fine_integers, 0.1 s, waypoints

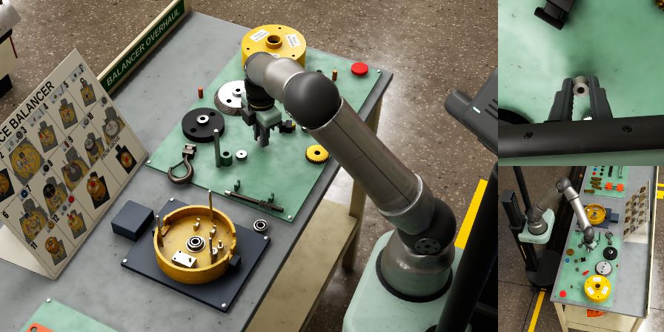R 489 -187 960, 0 0 -100, -84 54 0, 17. Camera -28 951 2236, 29 -60 -74, -91 -42 -1
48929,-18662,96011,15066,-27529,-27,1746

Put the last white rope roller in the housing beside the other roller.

47893,-12449,98331,15201,-27546,-65,34
